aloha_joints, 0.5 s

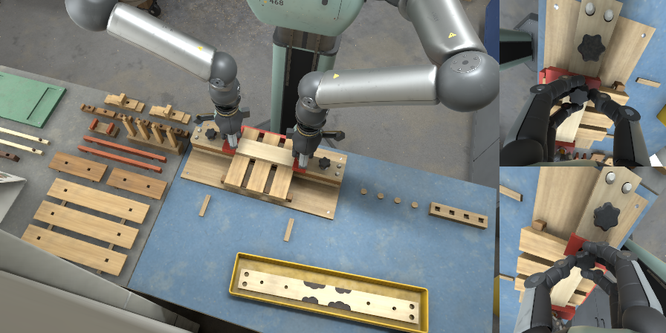R joints 103 27 -120 129 -64 -5 -21, 372 -118 99, -1 0 -100, -88 -47 1, 26, tips 0 -19 144, 23 9 143, 0 25 147, -23 2 140. L joints 104 22 -121 127 -62 -5 20, 376 97 99, 1 0 -100, 99 17 1, 26, tips 0 17 143, 23 -6 142, 0 -27 147, -23 -5 142. Torso joints 839. Base. Camera 898 126 1064, -42 -15 -90, -29 96 -3
[1.816, 0.386, -2.112, 2.216, -1.081, -0.086, 0.348, 0.21, 0.000, 0.017, 0.143, 0.023, -0.006, 0.142, 0.000, -0.027, 0.147, -0.023, -0.005, 0.142, 1.794, 0.476, -2.097, 2.244, -1.114, -0.091, -0.368, 0.21, 0.000, -0.019, 0.144, 0.023, 0.009, 0.143, 0.000, 0.025, 0.147, -0.023, 0.002, 0.140, 0.839, 0.000, 0.000, 0.000]

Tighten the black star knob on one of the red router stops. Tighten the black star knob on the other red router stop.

[1.889, 0.342, -2.193, 2.239, -0.995, -0.074, -0.779, 0.09, 0.000, -0.004, 0.134, 0.023, -0.009, 0.144, 0.000, 0.001, 0.138, -0.023, -0.008, 0.143, 1.738, 0.510, -2.026, 2.250, -1.186, -0.108, 0.793, 0.09, 0.000, 0.011, 0.128, 0.023, 0.003, 0.141, 0.000, -0.003, 0.137, -0.023, 0.001, 0.140, 0.838, 0.000, 0.000, 0.000]
